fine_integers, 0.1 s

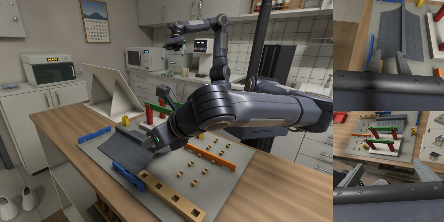R 410 -108 1202, 29 70 -66, 83 -53 -19, 110. L 582 450 1011, 47 -58 -66, -77 -63 0, 32. Base. Camera 610 846 1269, -16 -91 -38, -99 17 1
41044,-10776,120186,-21960,-10844,-8446,11000,58241,44954,101066,23302,-11017,10512,3193,0,0,0

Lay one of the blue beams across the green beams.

41051,-10779,120176,-21948,-10845,-8451,11000,61207,48261,98833,23382,-10998,10533,3193,2,11,-3
